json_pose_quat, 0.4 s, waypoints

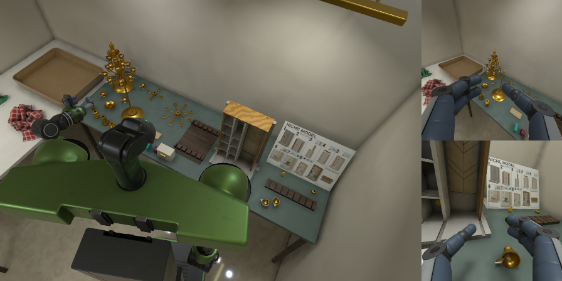R 464 -358 897, 75 -63 -17, -59 -77 25, 53, tips 0 -36 146, 12 34 147, -12 34 147. L 501 436 1374, 91 25 -35, 26 -97 0, 34, tips 0 26 145, 12 -25 147, -12 -25 146. Base. Camera -217 -183 2276, 56 2 -83, 14 -99 6
{"right": {"position": [0.464, -0.358, 0.897], "rotation": [0.297, 0.747, -0.166, 0.571], "gripper": 0.053, "thumb": [0.000, -0.036, 0.146], "index": [0.012, 0.034, 0.147], "middle": [-0.012, 0.034, 0.147]}, "left": {"position": [0.501, 0.436, 1.374], "rotation": [0.077, -0.813, -0.107, -0.567], "gripper": 0.034, "thumb": [0.000, 0.026, 0.145], "index": [0.012, -0.025, 0.147], "middle": [-0.012, -0.025, 0.146]}, "base": [0.000, 0.000, 0.000]}

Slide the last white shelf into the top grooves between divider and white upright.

{"right": {"position": [0.405, -0.375, 0.836], "rotation": [0.230, 0.721, -0.317, 0.572]}}
